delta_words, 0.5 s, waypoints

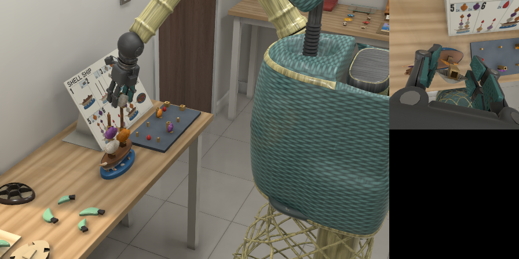R -245 870 1707, -22 95 23, 72 0 69, 54. Base. Camera 1134, 1 50 86, 100 -2 0

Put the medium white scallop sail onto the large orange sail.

R left 4 down 36 away 5 tipaway 0 close 9 B500500500
